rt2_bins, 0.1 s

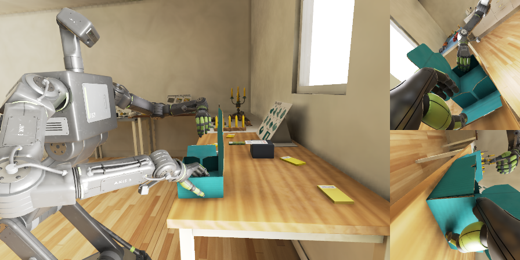R 509 -119 27, 61 18 -77, -14 98 12, 5, tips 19 41 124, 21 61 125, 4 62 125, -12 62 122, -27 64 109. L 478 239 155, 4 -40 -92, -8 91 -40, 41, tips 15 -19 125, 21 -75 125, 4 -75 125, -13 -76 121, -28 -78 109. Base. Camera 571 -756 360, -12 98 -18, 99 11 -4

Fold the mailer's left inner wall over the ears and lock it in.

0 128 128 128 128 128 128 255 128 128 128 128 128 128 128 128 128 128 128 128 128 128 128 128 138 122 122 126 128 146 128 128 128 128 128 128 128 128 128 128 128 128 128 128 128 128 128 128
